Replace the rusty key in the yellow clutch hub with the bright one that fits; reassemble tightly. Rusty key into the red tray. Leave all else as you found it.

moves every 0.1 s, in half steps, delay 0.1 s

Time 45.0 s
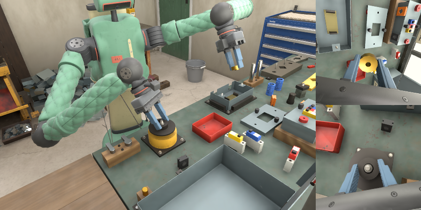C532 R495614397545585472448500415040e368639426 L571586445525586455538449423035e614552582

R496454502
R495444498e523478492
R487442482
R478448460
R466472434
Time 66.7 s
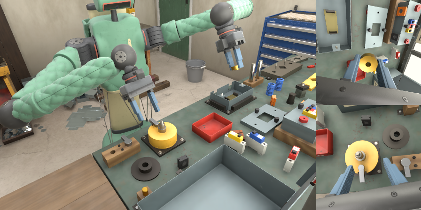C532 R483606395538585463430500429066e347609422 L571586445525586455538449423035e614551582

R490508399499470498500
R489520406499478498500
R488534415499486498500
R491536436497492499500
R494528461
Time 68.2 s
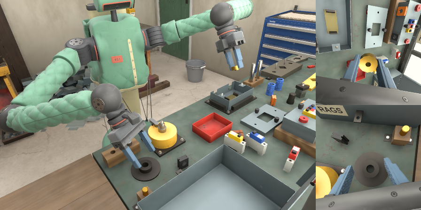C532 R481624365545585472448500415066e344617424 L571586445525586455538449423035e614552582

R498532501
R498520501
R496508502
hold
hold
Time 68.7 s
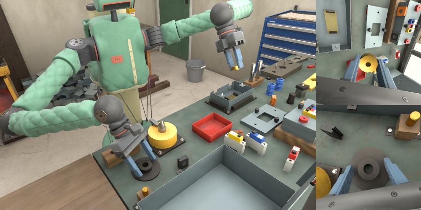C532 R481631365545585472448500415066e343620425 L571586445525586455538449423035e614552582

R498496501500500500460
R498496501500500500460
R499496503500500500460
R499496503500500500460
R498498501500500500460
hold
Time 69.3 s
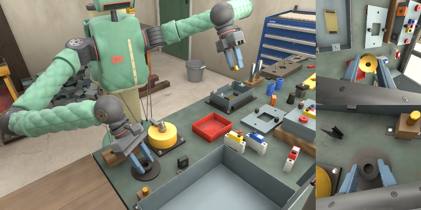C532 R481630365545585472448500415040e343620425 L571586445525586455538449423035e614552582

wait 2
R498484501
R498466501
R499434503
R498408505499500498500
R500392509
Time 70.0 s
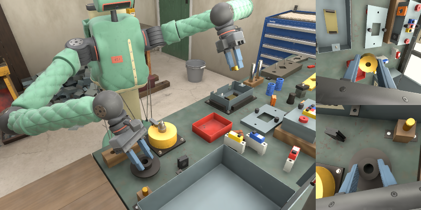C532 R481622365545585472448500415040e345614423 L571586445525586455538449423035e614552582

R506394517
R521420547
R534448577
R541476596
R542490599
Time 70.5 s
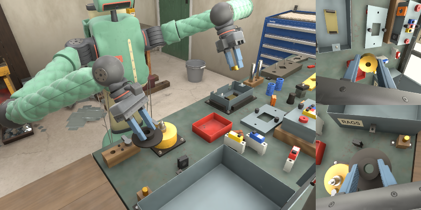C532 R486602377545585472447500415040e351607421 L571586445525586455538449423035e614552582

R539498592
R535502583
R522512554
R507520521
R498514505
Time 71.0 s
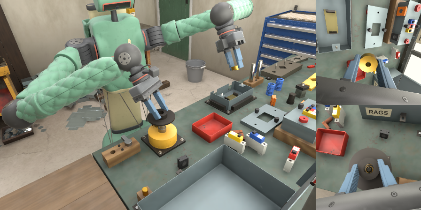C532 R495604397545584472448500415040e355609420 L571586445525586455538449423035e614552582

hold
hold
hold
hold
R496504502
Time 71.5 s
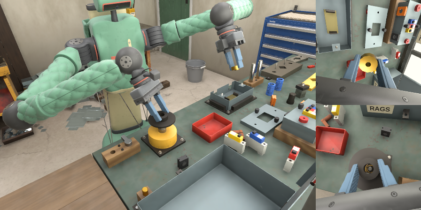C532 R496605397545585472448500415040e355609420 L571586445525586455538449423035e614552582

R496512500
R496516500
R496514502
R497514503
R496516502
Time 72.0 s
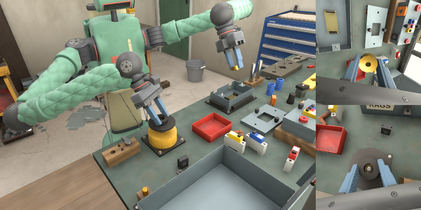C532 R495610397546585472448500415040e354612421 L571586445525586455538449423035e614552582

R496518502
R496514502
R496506502
hold
hold
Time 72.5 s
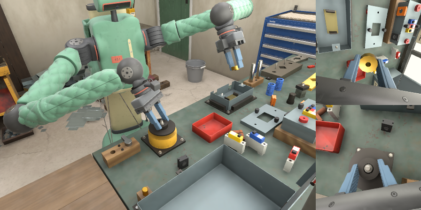C532 R495614397546584472448500415040e353614421 L571586445525586455538449423035e614552582

R498500501500500500522
hold
hold
hold
R498490501 L490496498
R498478501 L481498491503500501500
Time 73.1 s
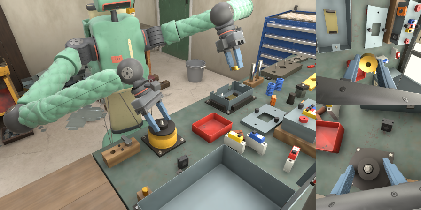C532 R495615397545585472448500415062e353614421 L571586445525586455538449423035e614552581

R496456502 L461500480506500504500
R496432500 L438504464510500507500
R480426485500508500540 L418506454514502507500e467476401
R453438460500518500540 L409508449517502508500e458472392
R432460441499524498540 L406506448515500509500e453478392
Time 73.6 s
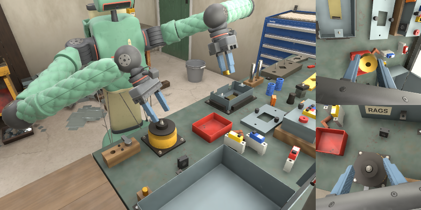C532 R493601394544585470444500417075e353606420 L556588436520591463540458419035e607546562

R421468432497530499524 L404508447515500509500e448484390
R421476430498530501500 L408508447515500509500e445490393
R422474430500530500500 L408508447517500508500
R423476431499530498500 L409508449515500509500
R421476432497530499500 L407508450515500509500
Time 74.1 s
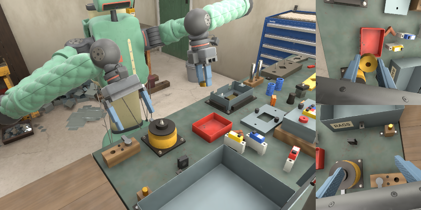C532 R472594375535584459424500435109e341602422 L531592420512597478543475413035e593541535

R421474430498530501500 L406508448515500509500
R423476431498530501500 L408506447515500509500e424510400
R427478436498530501500 L411510448515500509500e422516404
R433478443498528501500 L411510448515500509500e416518406
R449482455497522499500 L424524457513500509500
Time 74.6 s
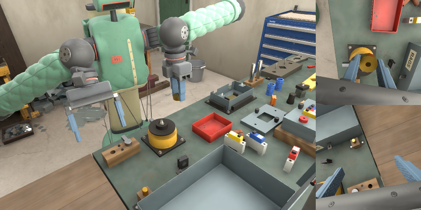C532 R451588355522584450409500459109e333598425 L505595405504600493545492411035e573542511

R467486471499514498500 L442546469510500507500
R484490488500508500500 L470552483506500504500
R495492498 L487542495
L499522503
hold
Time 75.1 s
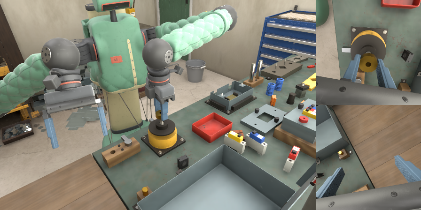C532 R444586349517583448405500469109e332597425 L494607398500600501545501411035e567549502

hold
hold
L501498502
hold
hold
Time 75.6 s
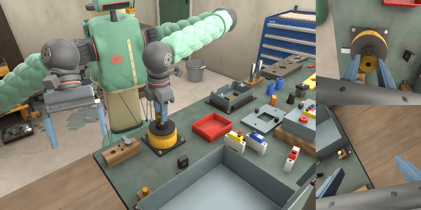C532 R444586349517583448405500469109e332597425 L494607398500600500545500411035e567549502

R504494505 L504496505
R507494506 L506498504
hold
hold
L502496504
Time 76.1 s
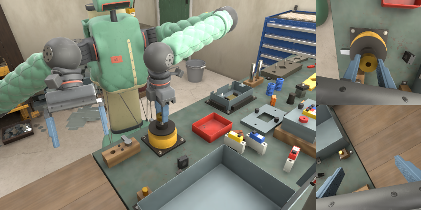C532 R445586349517583448405500469109e333597425 L495608398500600500545500411035e568549502

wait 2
L499498503
L499502503
L500504504
L502506504
L501506502
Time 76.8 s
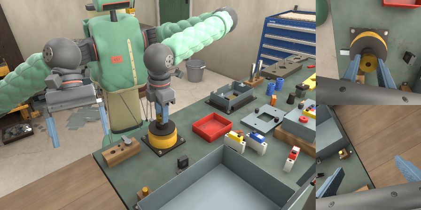C532 R445586349517583448405500469109e333597425 L494609398500600500545500411035e568550502

L502506504
L502502504
hold
hold
L502498504500530500500
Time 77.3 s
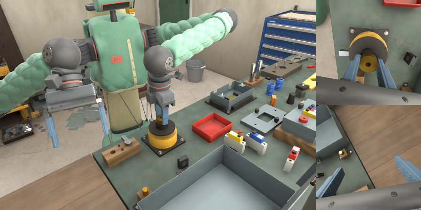C532 R445586349517583448405500469109e333597425 L494610398500600500545500411035e568550502

L502500504500562500500
L502500504500586500500
L502500504500602500500
L501500506500610500500
L501500506500608500500
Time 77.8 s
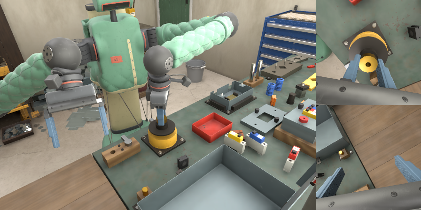C532 R445586349517583448405500469109e333597425 L494610398500600500465500406035e569556501

L501500506500610500500e496530486
L501500506500610500500
L501500506500610500500
L501500508500610500500
L503500507500610500500
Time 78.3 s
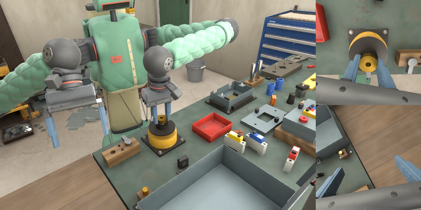C532 R445586349517583448405500469109e333596425 L494610398500600500402500481035e570561500

L503500507500612500500
L503500507500612500500
L503500507500612500500e492522488
L503500507500610500500
L505500506500612500500
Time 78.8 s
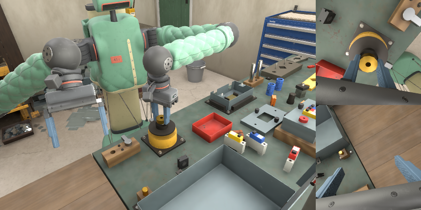C532 R445586349517583448405500469109e333596425 L494610398500600500435500576035e571566499

L505500506502608499500
L505500506502610499500
L505500506500610500500
L507500506500612500500
L507500506500610500500
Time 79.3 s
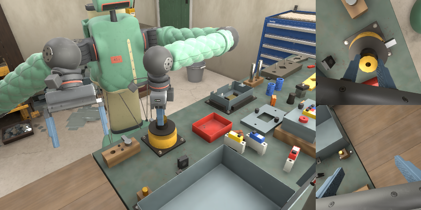C532 R445586349517583448405500469109e333596425 L494610398499600500533500594035e571570498

L506500504500608500500e491516489
L506500504500610500500
L506500504500612500500
L506500504500610500500
L505500502500608500500
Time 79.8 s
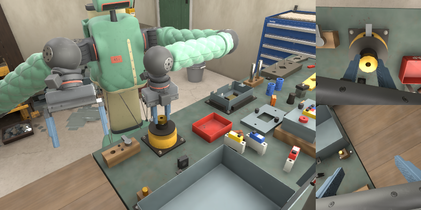C532 R445586349517583448405500469109e333596425 L494611398500600500598500521035e571573498

L503500503500594500500
L503500503500574500512
L503500503500544500500
hold
hold
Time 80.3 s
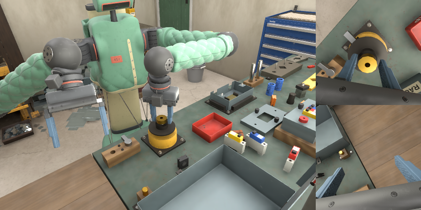C532 R445586349517583448405500468109e333597425 L495611398500600501594500466047e571575497

L500496504498496501500
L500496504500472500500
L501496502500442500500e490496493
L501496502500416500500
L502496504500400500500
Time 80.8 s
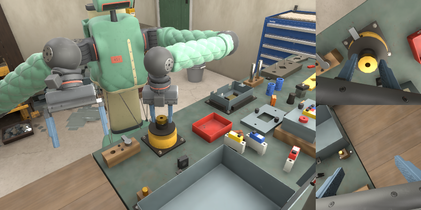C532 R445586349517583448405500469109e333597425 L494611398500600500600500505047e571573498

L502498504500390500500
L501496502500392500500
L501496502500390500500
L501496502500394500500
L502496504500390500500e491490495
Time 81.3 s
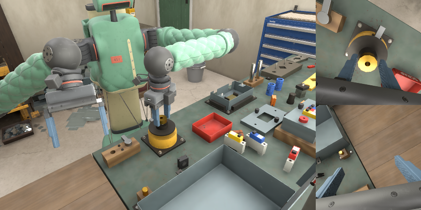C532 R445586349517583448405500469109e333597425 L494611398500600500546500589047e571571498

L500498504500392500500
L501498502500392500500
L501496502500390500500
L502496504500390500500
L500496504500390500500
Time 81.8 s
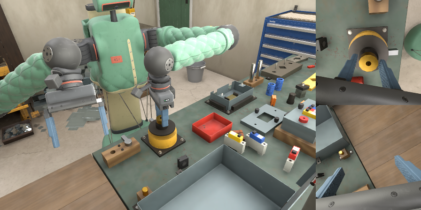C532 R445586349517583448405500469109e333597425 L494611398500600500448499585047e571567499

L501496502500390500500
L501498502499392498500
L502498504499392498500e488490492
L500496504500392500500
L501494502500392500500
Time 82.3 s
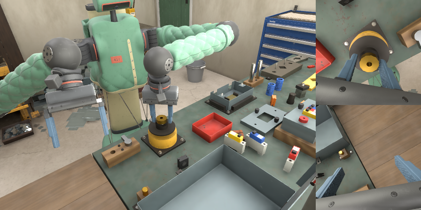C532 R445586349517583448405500469109e333597425 L494611398500600500400500498047e570562500

L501498502500392500500
L501498502498390501500e489488494
L502496504500390500500
L502496504500394500500
L499496503500394500500
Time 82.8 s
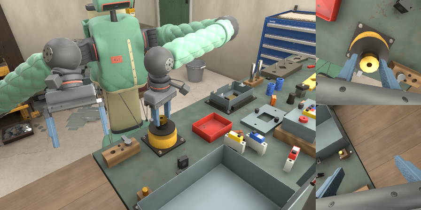C532 R445586349517583448405500469109e333597425 L494611398500600500450500413047e570557501

L502496504500392500500
L502496504500394500500
L502498504500406500500
L499496503500428500500
L501496502500460500500
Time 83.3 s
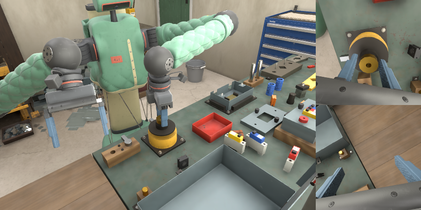C532 R445586349517583448405500469109e333597425 L494611398500600500537500407047e569552502

L501498502500486500500
hold
L502498504500500500460
L502496504500500500460
L502496504500502500460
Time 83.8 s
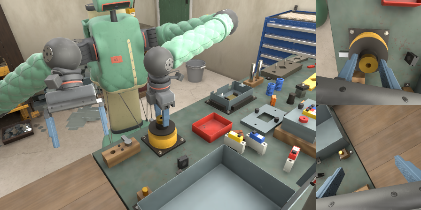C532 R445586349517583448405500469109e333597425 L494611398500600500543500410046e568552502

L501496502500502500460
L499496503500500500490
L499496503500500500490
L500496504500500500490
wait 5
L499496503500530500500e490512487
L499496503500562500500
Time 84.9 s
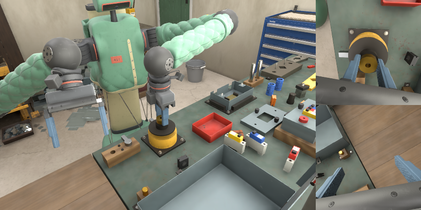C532 R445586349517583448405500469109e333597425 L495611398500600500540500408035e568552502

L500496504498586501500
L500496504498602501500
L500496504500610500500
L498496505500608500500
L499496507500610500500
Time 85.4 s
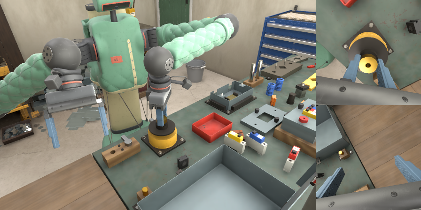C532 R445586349517583448405500469109e333596425 L495611398500600500455500411035e570558500

L499496507500612500500
L500496509501610502500e494526487
L501496508501610502500
L501496508500612500500
L502496510500610500500
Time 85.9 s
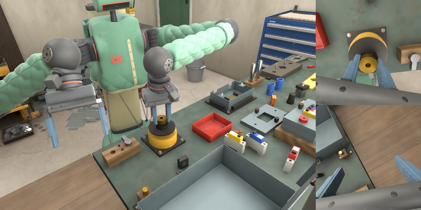C532 R444586349517583448405500469109e333596425 L494611397500600500400500493035e570563500

L502496510502610499500
L504496509502610499500
L504496509502610499500
L506496508502610499500
L506496508502612499500e491518489
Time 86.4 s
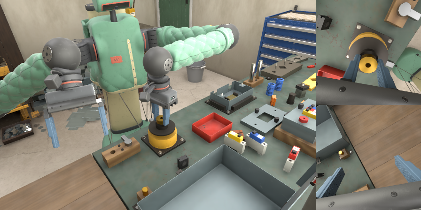C532 R444586349517583448405500469109e333596425 L494611398499600499444500583035e571568499

L508496507502608499500e491516489
L507496506501610497500e491520489
L507496506499612498500e490518487
L509496505499610498500
L508496503499608498500
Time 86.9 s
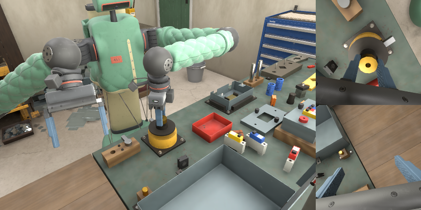C532 R445586349517583448405500468109e333596425 L494611398499600500543500590035e571571498

L508496503499608498500
L508496503499610498500
L507496501499612498500
L505496502498604501500
L505496502498592501500
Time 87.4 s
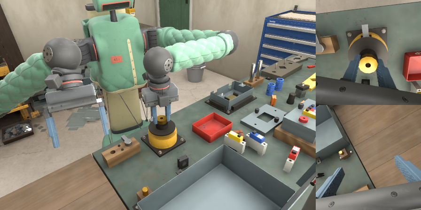C532 R445586349517583448405500468109e333596425 L494611398500600501599500511035e571574498

L505496502498576501512
L503496501498544501500
hold
L501498502500502500500
L502498504500496500500
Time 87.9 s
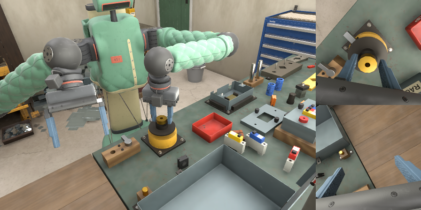C532 R445586349517583448405500468109e333597425 L494611398500600500594500466047e571575497

L502496504500472500500
L502496504500442500500e490494493
L499496503500416500500
L501496502500398500500
L501498502500394500500
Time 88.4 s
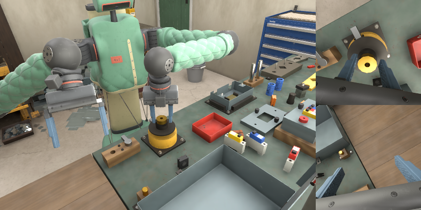C532 R445586349517583448405500469109e333597425 L494611398500600501599500516047e571573498

L502496504500394500500
L502496504500392500500
L501496502500392500500
L499496503500392500500
L500498504499392498500
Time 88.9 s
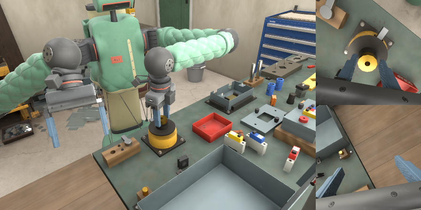C532 R445586349517583448405500469109e333597425 L494611398500600501537500593047e571571498

L502498504499392498500e490492493
L501496502500390500500
L501494502498390501500
L502498504500392500500
L502498504500390500500
